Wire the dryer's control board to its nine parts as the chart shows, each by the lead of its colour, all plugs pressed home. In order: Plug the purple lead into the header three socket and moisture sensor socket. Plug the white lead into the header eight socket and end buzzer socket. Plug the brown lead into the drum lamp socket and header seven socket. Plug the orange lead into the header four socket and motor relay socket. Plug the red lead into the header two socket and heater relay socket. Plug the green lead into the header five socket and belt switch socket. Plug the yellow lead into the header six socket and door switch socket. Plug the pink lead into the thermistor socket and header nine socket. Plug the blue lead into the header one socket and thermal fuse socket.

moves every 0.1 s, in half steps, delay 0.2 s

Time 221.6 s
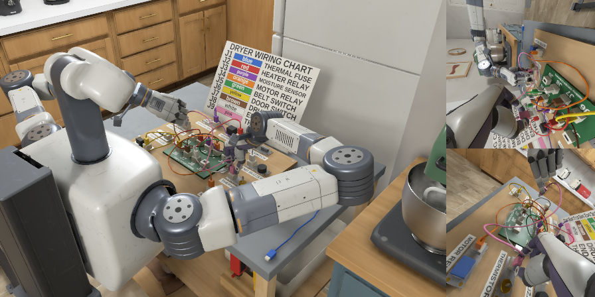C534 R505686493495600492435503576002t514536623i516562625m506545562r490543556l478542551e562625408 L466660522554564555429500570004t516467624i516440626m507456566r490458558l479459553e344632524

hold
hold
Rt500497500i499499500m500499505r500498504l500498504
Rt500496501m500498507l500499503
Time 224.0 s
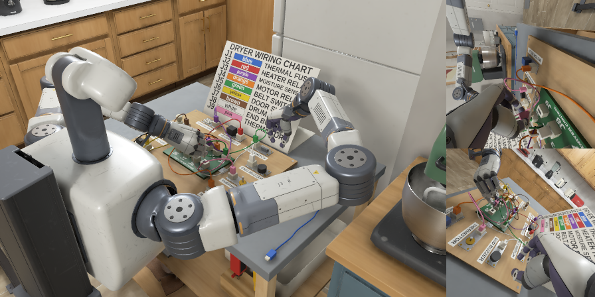C534 R539668503500600500429500571010t515529624i515564625m506543574r490540566l478539559e562625407 L480678504554564554429500571004t516467624i516440626m507456566r490458558l479459553e366639535

hold
hold
L503506500503500497500
L504510502503500494500
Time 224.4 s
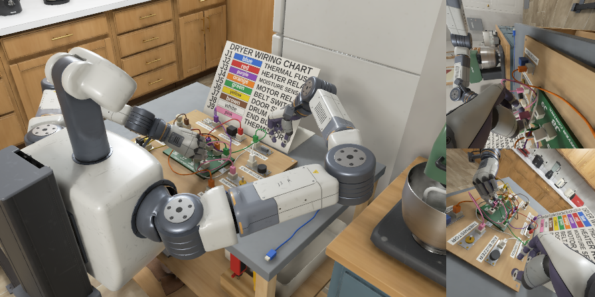C534 R540668503500600500429500571010t515529624i515564625m506543574r490540566l478539559e561624407 L480680504554564554429500571004t515467625i516440626m507456566r490458558l479459553e366641535

L504512502
L503510503
L501508501
L500508500499500501500
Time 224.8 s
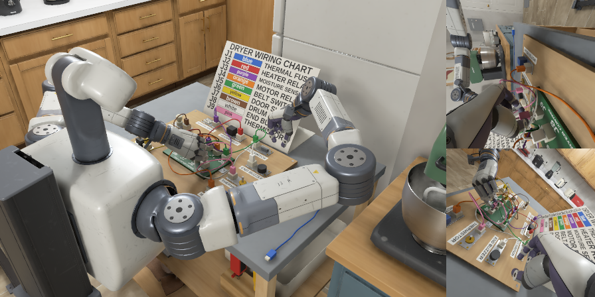C534 R540668503500600500429500571010t515529624i515564625m506543574r490540566l478539559e561624407 L481681504556562555429501571004t515467625i516440626m507456566r490458558l479459553e366643534

L501504501490500509500
L504502504478500520500
L505498506470498527500t502492498i502510498
L505498506469498528500t502491497i502511497m500500499r500500499l500500499
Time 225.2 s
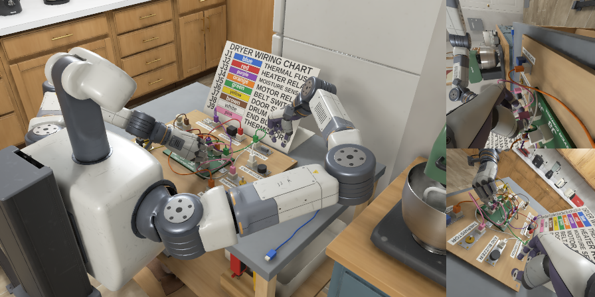C534 R540667503500600500429500571010t515529624i515564625m506543574r490540566l478539559e561624407 L481682504554565554429501571004t514467625i516440626m507456566r490458558l479459553e367643535

L503498506469498528500t502489497i502512496m500499498r500499499l500499499
L504500507469500528500t502488496i502514495r500499498
L504500507470500530500t502487496i502515495l500499499
L505500506470500530500t503486496i503516495m500500499
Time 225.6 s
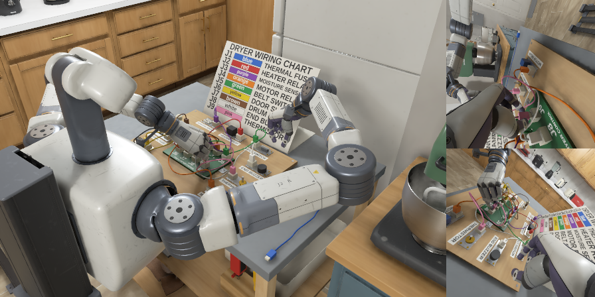C534 R540668503500600500429500571010t515529624i515564625m506543574r490540566l478539559e561624407 L481682504541582540428502570004t514467624i516441626m507456565r490458558l478459552e371634536

L504502504470498530500e537486504
L504502504470498527500
L501502504481500518500
L499504501491500508500
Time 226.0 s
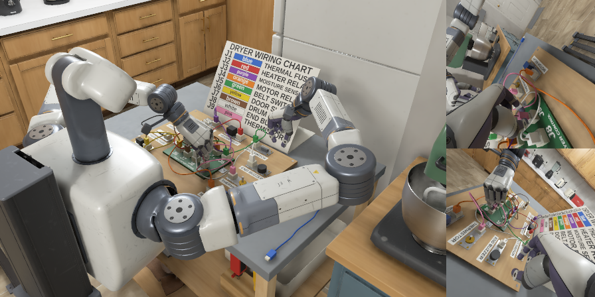C534 R540668503500600500429500571010t515529624i515564625m506543574r490540566l478539559e561624407 L482682505523595522427502569003t513466624i517441626m507455563r490457556l478458551e377630537

hold
L499504499
hold
L499504501500496497500t503482494i502520492
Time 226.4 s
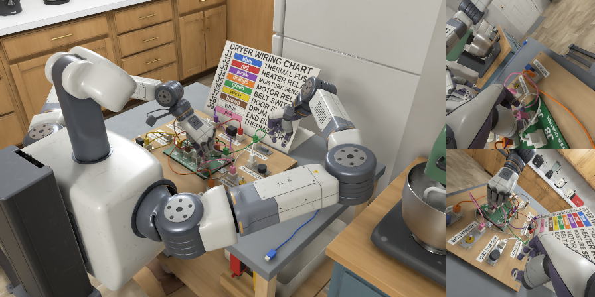C534 R540668503500600500429500571010t515529624i515564625m506543574r490540566l478539559e561624407 L482682505516598514427502568003t513466624i517441626m507455563r490457556l478458551e379630537

L497506500498486491500t503481493i502521491
L496508498495480488500
L497510500496484490500t504480493
L497512500496492493500
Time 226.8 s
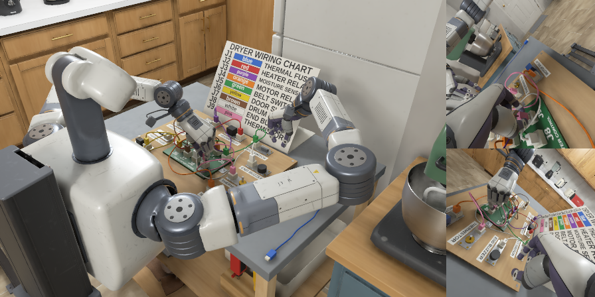C534 R540668503500600500429500571010t515529624i515564625m506543574r490540566l478539559e561624407 L482682505518597514424504565003t513466624i516441626m507455563r490457556l478458551e378630537

L497512503
L497512503
L500514503499500499500
hold
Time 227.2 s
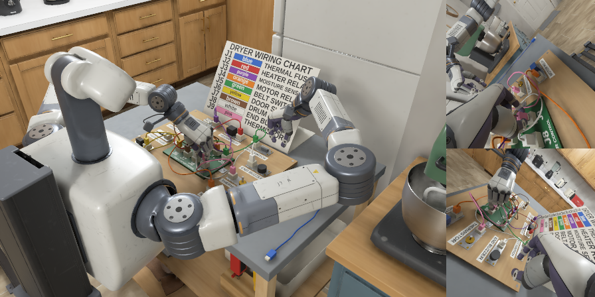C534 R540667503500600500429500571010t515529624i515564625m506543574r490540566l478539559e561624407 L481682505522597513420510559003t512466624i516442626m507455563r490457556l478458551e374632536

hold
hold
L499512499503500497500t506472489i506529486
L497512497506500495500t507467485i507534482
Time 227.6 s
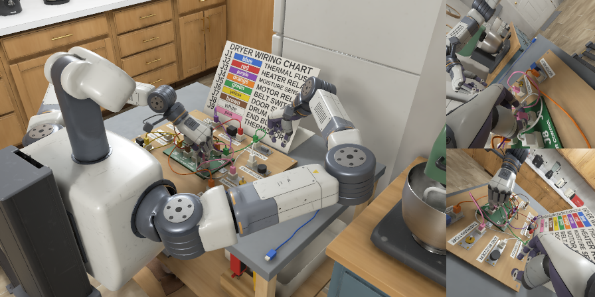C534 R540667503500600500429500571010t515529624i515564625m506543574r490540566l478539559e561624407 L482683505523597512420512559003t512466624i516441626m507455563r490457556l478458551e374632536

L496514498507500493500
L497516500506500492500i507534482
L499518501
L500520503500500497500
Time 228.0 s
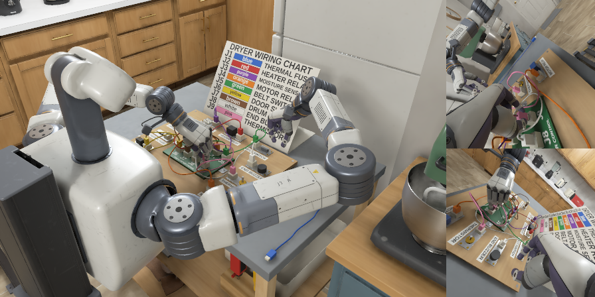C534 R540667503500600500429500571010t515529624i515564625m506543574r490540566l478539559e561624407 L481683505526595515420512559002t511465624i516442626m507455563r490457556l478458551e373632536

L500524503499500499500
L501526504496500498500
L501528504496502498500
L503530506
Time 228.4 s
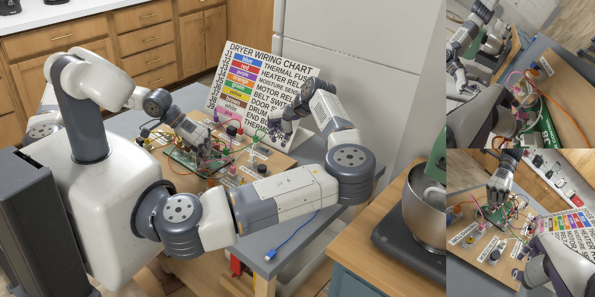C534 R539667503500600500429500571010t515529624i515564625m506543574r490540566l478539559e561624407 L481683505530594517421515559001t511464623i516441626m507455563r490457556l478458551e371633536

L503530506497496500500
L503530506497492500500e500502500
L503528506499500501500e503504500
L501528507500512503500e508504500
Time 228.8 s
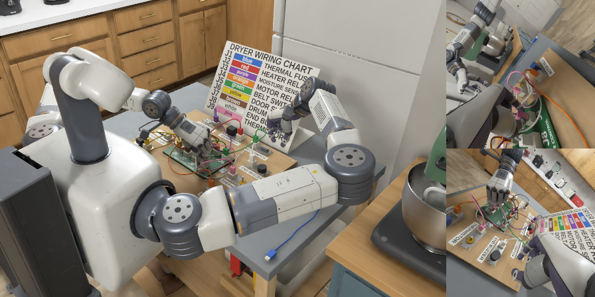C534 R539667503500600500429500571010t515529624i515564625m506543574r490540566l478539559e561624407 L481684504532593516421517559001t510464623i516441626m507455563r490457556l478458551e370634536

Le504510502
hold
L503526506
hold
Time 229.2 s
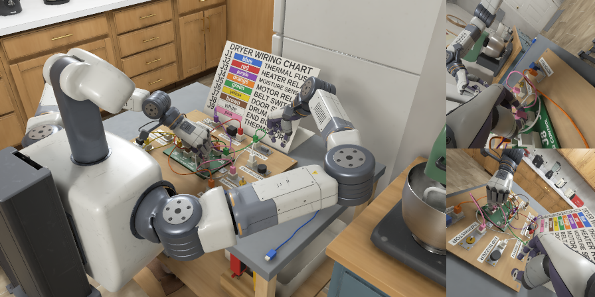C534 R539667503500600500429500571010t515529624i515564625m506543574r490540566l478539559e561624407 L481684504533593515423518561001t509463623i516440626m507455563r490457556l478458551e370634536

hold
L504520504500498506500
L503514503500496506500
L498512504493498495500
L495514507485500484500
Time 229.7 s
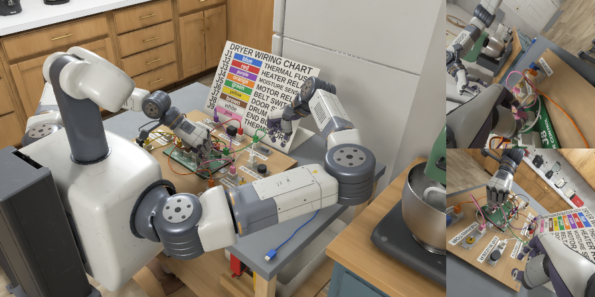C534 R539667503500600500429500571010t515529624i515564625m506543574r490540566l478539559e562624407 L481684504532593515422517561001t509463623i516440626m507455563r490457556l478458551e370633536

R500500503 L497518508485500481500
L501522507491498490500
L504524504494496497500
L505526506496494498500
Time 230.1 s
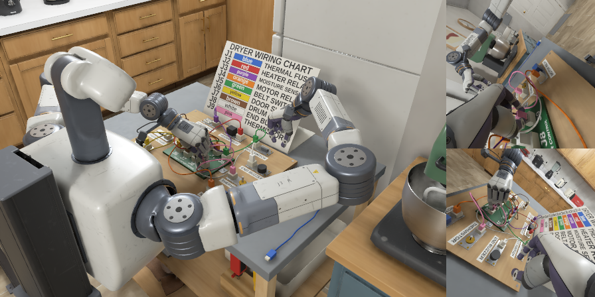C534 R539667503500600500429500571010t515529624i515564625m506543574r490540566l478539559e562624407 L481684505539592509423527558001t510463623i516440626m507455563r490457556l478458551e366637535

L505526506499502499500
L505526506500510500500
L505524506500512500500
hold
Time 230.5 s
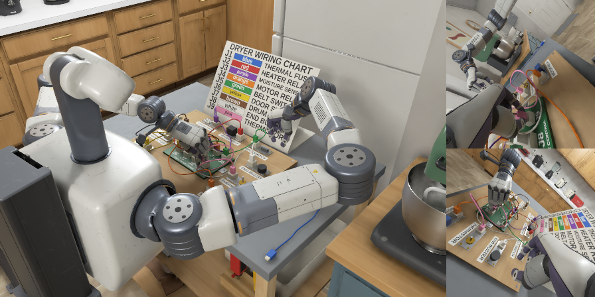C534 R539667503500600500429500571010t515529624i515564625m506543574r490540566l478539559e561624407 L481685505542591508423530556001t509463623i516441626m507455563r490457556l478458551e365638534

L507524505
hold
hold
L508518503502502511500t508472488i506533484e521488508
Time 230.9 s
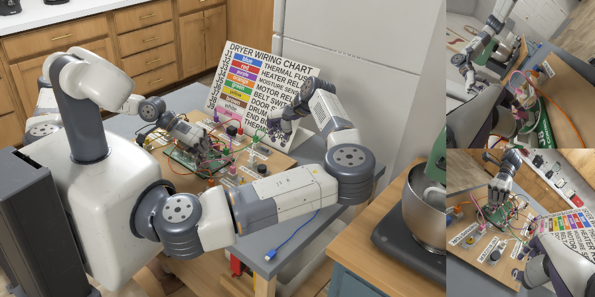C534 R539667503500600500429500571010t515529624i515564625m506543574r490540566l478539559e561624407 L481685505543590507426531559001t510464623i516441626m507455563r490457556l478458551e365639534

L507510502508504520500t507485495i503518492m500501504r500500503l501502502e535474509
L506504500512506527500t506502500i500501498m500503506r500503505l501502506e542468510
L504500499512506525500t505507501i499495499m500501506r500503509l501502507
L501500499508504517500t505507501i499494499r500502507
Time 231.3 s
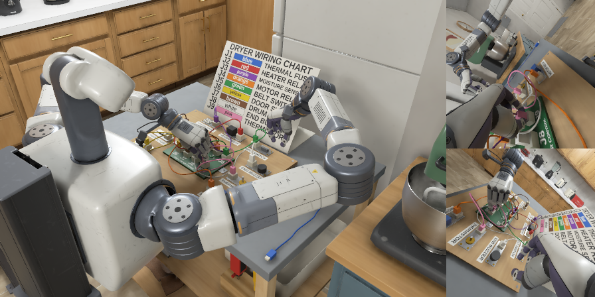C534 R539667503500600500429500571010t515529624i515564625m506543574r490540566l478539559e561624407 L481685505536593509424523561001t511464623i516440626m507456565r490457558l479459552e367636535

Lt504506501i499495500m500500502r500500506l500501503
L499500501501500501500t502505501i499498500m500500502
Lm500500502r500499503l500500501
Lt500503501i500501500m500500502
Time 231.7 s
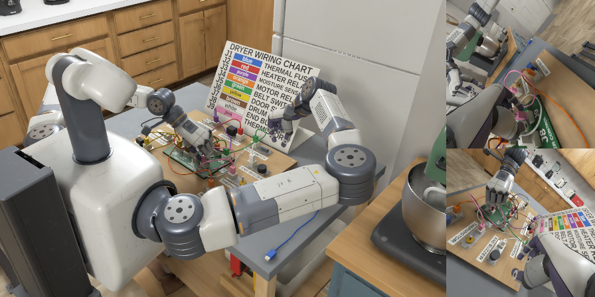C534 R540667503500600500429500571010t515529624i515564625m506543574r490540566l478539559e561624407 L481685505526596513424513564010t516471624i515435625m507457570r490460566l479461559e373632536

Lm499500502r499500501
Lt498502500m499500502r499500500
R504502499 L499496499r500500499
R509500495502500496500 L496482498m500499501
R519500488505500493500 L493458495t498501500r500500498
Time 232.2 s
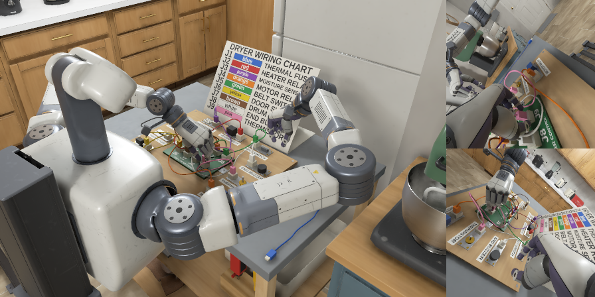C534 R540667503500600500429500571010t515529624i515564625m506543574r490540566l478539559e561624407 L481685505527595513424512563011t517472625i515435625m506457573r490460568l479461560e373632536

R531498480509500492500 L492432491499500501500t498500500e490468495
R545498469513502488500 L498412483493502507500m500500501r500500499e507454496
R560496462515502484500 L511400476490502512500t500498500e527452500
R568496456518502481500 L526410463484504518500e557456503
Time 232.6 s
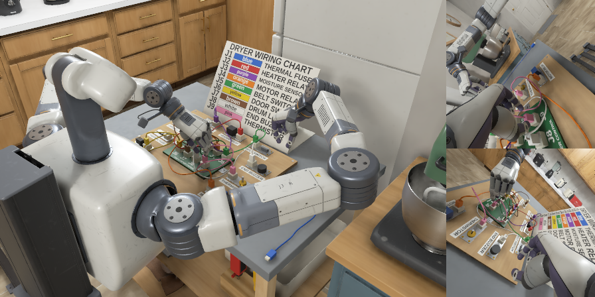C534 R544667501504600504429500571010t515529624i515564625m506543574r490540566l478539559e562624404 L479675504526596513424513563013t515473624i515435625m506456574r490460566l479461560e371629535

R571498456518500481500 L539428451481502523500e579458504
R570498455519500480500 L550456433476504527500e599462502
R570496455518500481500 L559480416476504527500e612472498
R573496455518502481500 L562500405475504526500e619484491
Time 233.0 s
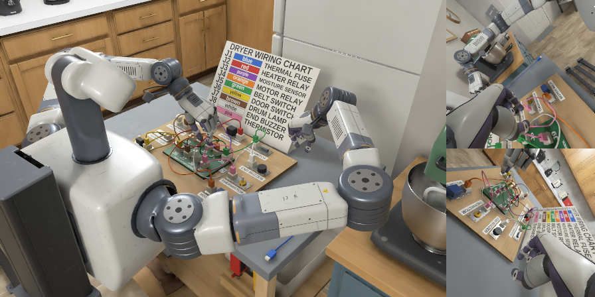C534 R558666493517597516430501571010t515529624i515564625m506543574r490540566l478539559e564625391 L484659495514599501423510563010t515471624i515435625m506457574r490460566l479461560e380620536

R571498456518502481500 L563508399475502526500e620494486
R570504463519502480500 L561514398473502527500e621502479
R568508476519500480500 L563514397476502527500e619508473
R564514493519500480500 L563514399476504527500e619514464
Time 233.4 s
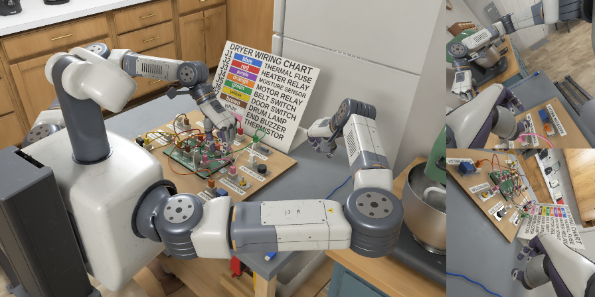C534 R572666485529592527431501572010t515529624i515564625m506543574r490540566l478539559e564628378 L495658476496599484423507564010t515471624i515435625m506457574r490460566l479461560e403616534

R560522513519502480500 L563514399475504526500e614522458
R557532529519502480500 L561516398475504526500e608530452
R555538542519502480500 L561514398475502526500e604534445
R554542551519502480500 L561516398475502526500e603542438
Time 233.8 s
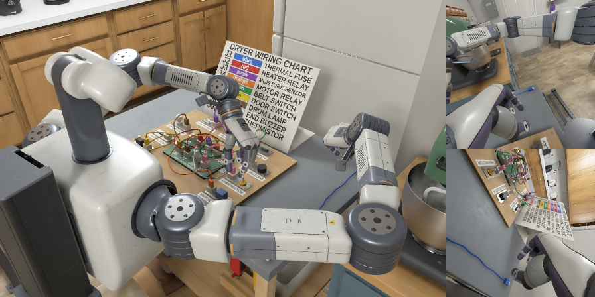C534 R585668485541583538432501573010t515529624i515564625m506543574r490540566l478539559e564631372 L507661456477592469424503565010t515471624i515435625m506457574r490460566l479461560e426618528

R553542552519502480500 L560520402478502523500e593556436
R550542552518500481500 L554532410481502520500e581570437
R549542550516500482500 L546546426485500513500
R546542550513502485500 L537562442491500508500
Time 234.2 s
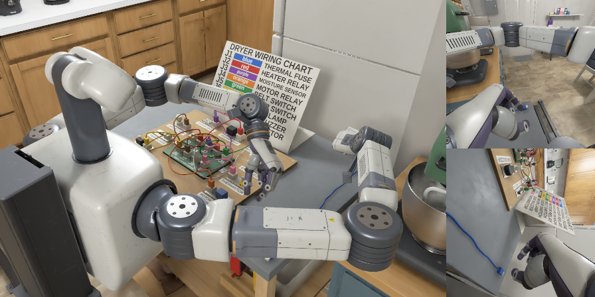C534 R596676494552571547432500574010t515529624i515564625m506543574r490540566l478539559e565636377 L518664436461581456425500566010t515471624i515435625m506457574r490460566l479461560e446626516

R543544547510502488500 L529576455
R536540540509500492500 L524584461e524566464
R531536531 L523582466
R523528522 L520566471
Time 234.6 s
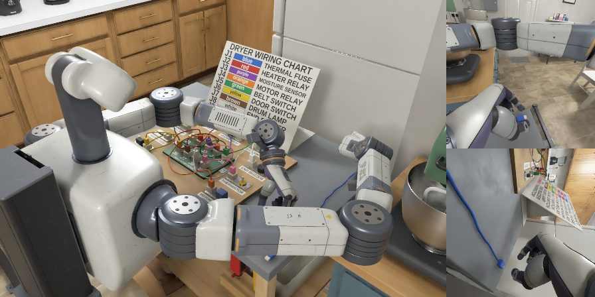C534 R605684504558562553433501574010t515529624i515564625m506543574r490540566l478539559e565643386 L525676424456576452426500567010t515471624i515435625m506457574r490460566l479461560e457639506

R513518515 L512546481
R507510507 L506526489
L502512496
hold
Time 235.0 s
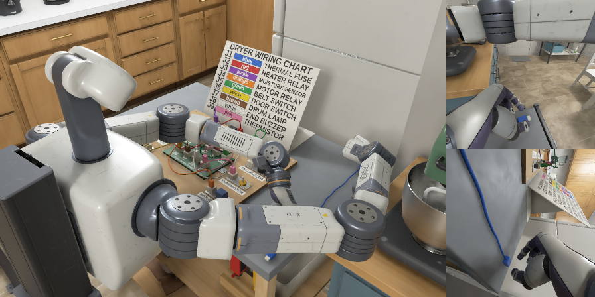C534 R609689508559561554432500574010t515529624i515564625m506543574r490540566l479539559e564648392 L528688419457576452426500567010t515471624i515435625m506457574r490460566l479461560e460649499

hold
L500500500
hold
R501504501501502499500 L500504500
R501510501 L500510500
R500520500503502497500 L500518500
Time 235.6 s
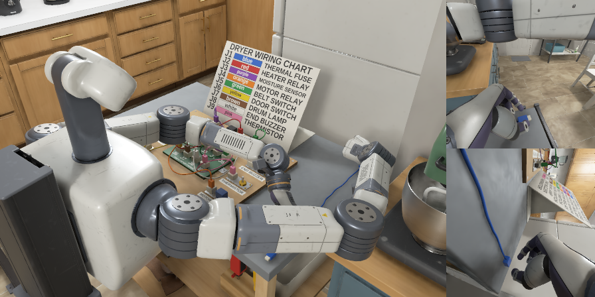C534 R609689508559560554433500574010t515529624i515564625m506543574r490540566l478539559e564648393 L528689419457576452425500567010t515471624i515435625m506457574r490460566l479461560e461650499

R500522500503502497500 L501522501
R501522499 L500520500500498500500
R500518500 L500516500
R500514500 L500512500e499518499
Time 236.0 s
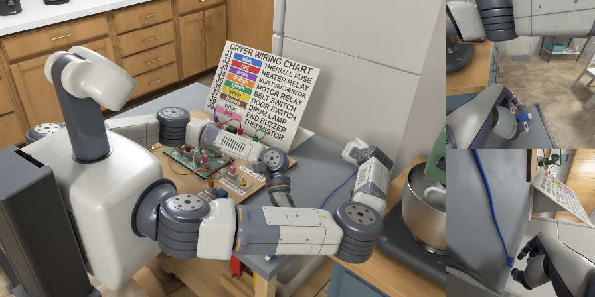C534 R609692508561559554434500575010t515529624i515564625m506543574r490540566l478539559e564650393 L528692419457576452425500567010t515471624i515435625m506457574r490460566l479461560e461651498

R499510501 L500510500e497522497
hold
L500502500
hold
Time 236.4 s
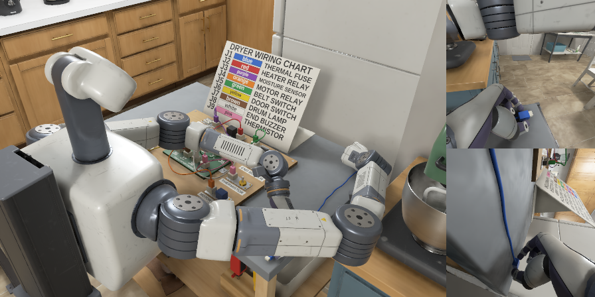C534 R609695508561558554434500575010t515529624i515564625m506543574r490540566l478539559e564652393 L528694419457576451425500566010t515471624i515435625m506457574r490460566l479461560e460655498

hold
Rt500505500i500496500 Lt499495500i500504500
L500500500
Ri500496500 Lt499495500i500504500
Lt499495500i500504500
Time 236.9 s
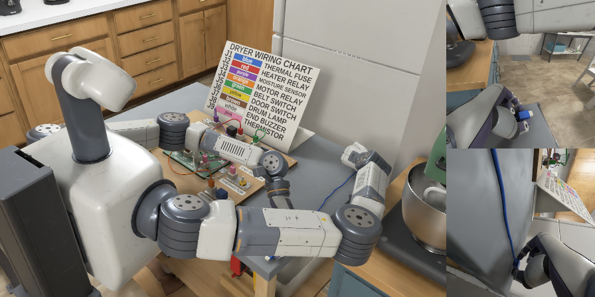C534 R609695508561558554434500575007t515531624i515563625m506543574r490540566l478539559e564652393 L528695419457576451425500566008t516470625i515437625m506457574r490460566l479461560e460655498

Rt500504499i501496499r500500499 Lt499498499i500501500
Rt501509497i502491497m500500497r500500497l500500498 Lt500494498i501505498m500500499r500500499l500500499
Rt501513496i502488496l501500497 Lt500489496i501510496m500500497r500500497l500500497
Rt501512496m500500497r500500497 Lt500493498i501506498l501500497
Ri502488496m500500497r500500497l501501498 Lt500495499i501504499m500500497r500500497
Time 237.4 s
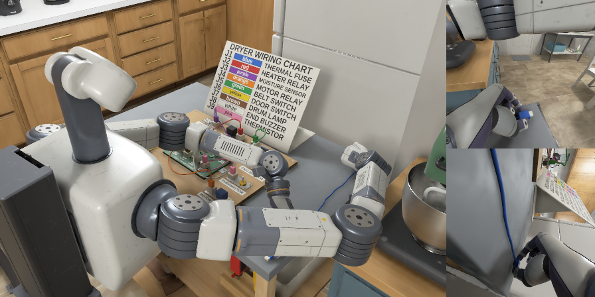C534 R609695508561558554434500575003t515533624i516561625m506543573r490540565l478539559e564652393 L528694419457576451425500566004t515467625i515439625m506456574r490460566l479461559e460655498

Ri502488496m500500497r500500497l501500498 Lm500500497r500500497l501499498
Rm500500497r500500497l500500498 Lm500500497l500500498
Rm500500497r500500497l500500498 Lm500500497r500500497l500500498
hold
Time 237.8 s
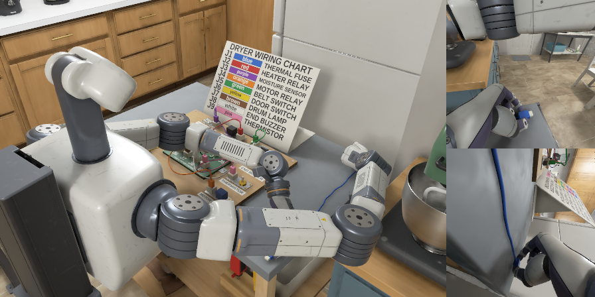C534 R609695508561558554434500575002t515534624i516560625m506543569r490540561l479540556e564652393 L528695419457576451425500566004t515466624i516439625m506456571r490460563l479461556e460655498

Rm500500497r500501497l500501498 Lm500500497r500499498l500499499
hold
R500498500 L500498500
R499490499m500501498r499501499l500501499 L501486501
R496476496e503478489 L503470503
R491456490499500501500e506464483 L501444513503500497500
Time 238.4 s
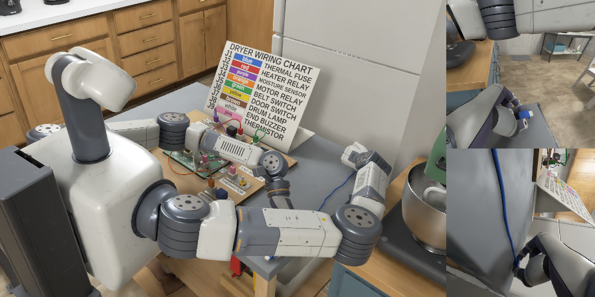C534 R609695508561558554434500575002t515534624i516560625m506543565r491541557l479541552e564652393 L528694419457576451425500566004t515466624i516439625m506456566r490459559l478460554e460655498

R481438482496500504500m500501499r500501499e508448476 L495424524506500495500
R466428474491500508500 L481410539512502489500
R453424464488500514500 L469408550515502487500t501494498r500499499
R441426453482500519500e503466473 L461406561519502482500t501493498i500507498l500499499e455420560
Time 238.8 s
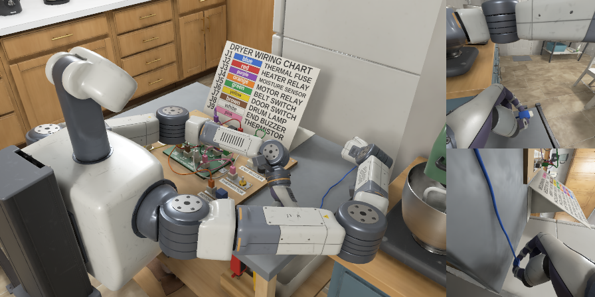C534 R608687507560559553434500575003t515534624i516560625m507545563r490542556l478542552e565646390 L529685421459578453425500566004t515466625i516439625m506456566r490459559l478460554e460649501

R434432449479498522500e500450459 L456410565519502480500t502492498i501508498m500499498r500499498l500499498e445414558
R432436446478500523500e497446462 L452416569521502478500t501491497i501509497e438412557
R432434446479500525500e495448464 L447426573521502481500t501489497i501510497m500499498r499499498e428420555
R429438449478500526500e494464473 L443446580521502481500t501488496i502511496l500500499
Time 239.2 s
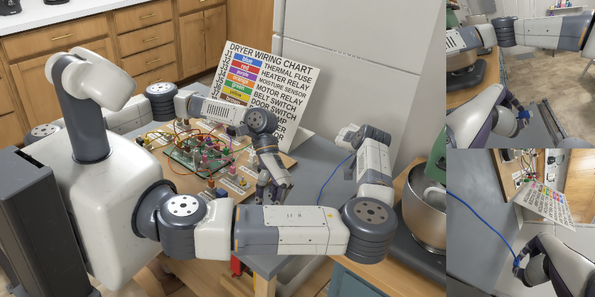C534 R597674498553571547434501575003t515534624i516560625m507545563r490542556l478542551e565637382 L522668433468587463425501567003t516466624i515439625m506456565r490458558l478459553e452634511

R430440453478498526500 L439464588521502481500m500500499
R428448468476498524500 L435482595522502480500
R424456488478498523500 L432492597522502480500m500500499
R416470515478500526500 L432496600522502480500e395490548
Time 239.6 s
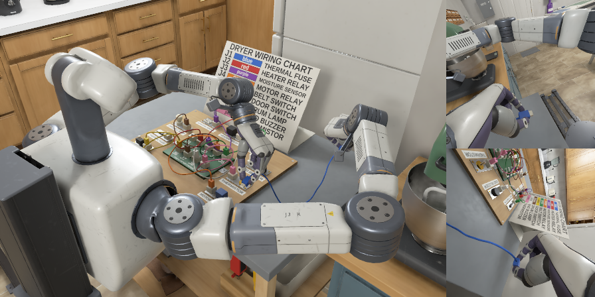C534 R583662488541584536434500575003t515534624i516560625m507545563r490542556l478542551e564628375 L512657448480595476426502568003t516465624i516439625m506455564r490457557l478459551e437622522

R413482536478500526500t502511497r500501500l500500499 L430498602522502480500e391492540
R410490553478500526500 L432498600522502480500e385496535
R408496557478500523500 L430500599522502480500e387508528
R410498558478500523500 L430498599522502480500e386514520
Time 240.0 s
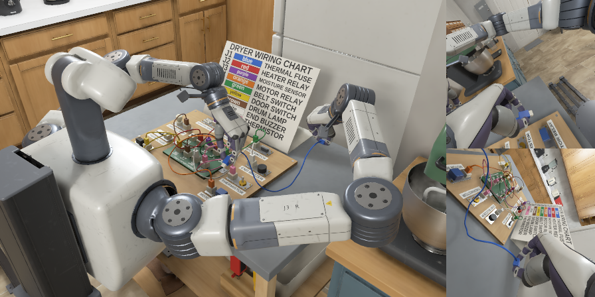C534 R567656488526594523433500574003t515534624i516560625m507545563r490542556l478542551e564623382 L499655468494599491427502568003t516465624i516439625m507455563r489457557l478459551e416620532

R410496558479498525500 L430498599522502480500e382516513
R410496558479498525500 L430498599521502481500e382518505
R408498560481500523500 L430498599521502481500
R408498560479500522500 L430500599522500480500
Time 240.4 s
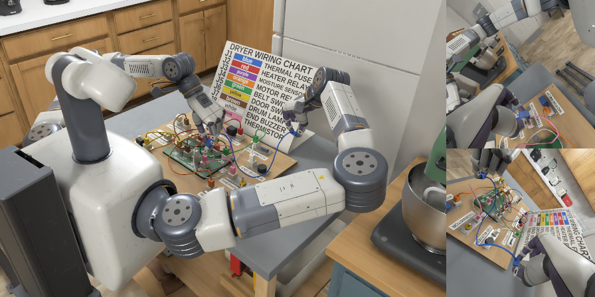C534 R548655499511599508433501574003t516534624i516560625m507545563r490543556l478542551e562619399 L486655488509599506428502570003t516465624i516439625m507455563r489457557l478459551e393622537

R408498560479500525500e466494591 L430500599522500480500
R411498560479500525500e461494590 L430500599522502480500
R410500558479500525500 L432500600522502480500t501491497i501510497r500500499
R410500558479500522500 L430500602522502480500t500495499i500506499
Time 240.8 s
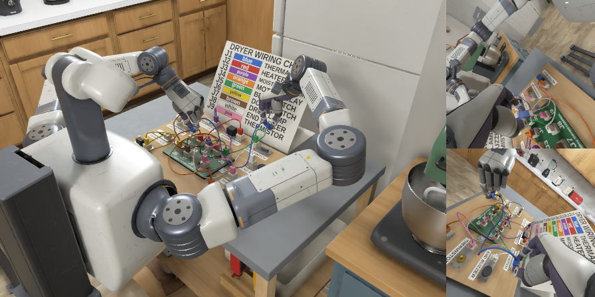C534 R530655510495600494432501574003t516534624i516560625m507545563r490543556l478542551e557617416 L473655508523595520429502570003t516465624i516439625m507455563r489457557l478459551e370628535

R408498560479500522500 L430500602522500480500t500496499i500504499m500500501r500500501
R408498560481500523500e438512589 L430500602522500480500m500501502l501500501
R410500558481500523500e431514588 L432500597522502480500m500501503
R410500558479500525500e423528587 L432500600524502478500r500501501l501501502
